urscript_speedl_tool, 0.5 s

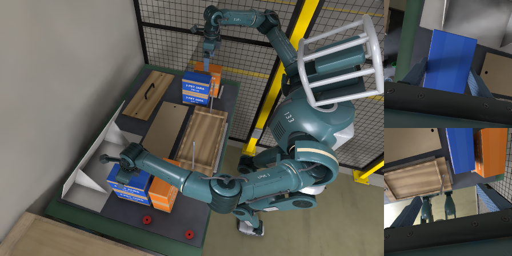R 89 623 873, 0 100 0, 28 0 96, 110. L -246 794 371, -33 94 9, 26 0 97, 75. Base. Camera 985, 1 79 61, 100 -1 0

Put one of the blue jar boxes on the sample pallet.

speedl(in_tool([0.000, 0.000, 0.000, 0.00, 0.00, 0.00]), a=5) # right
rq_move(0) # right
speedl(in_tool([0.013, 0.006, -0.032, 0.00, 0.00, 0.00]), a=5) # left
rq_move(88) # left
set_base([0.000, 0.000, 0.000])
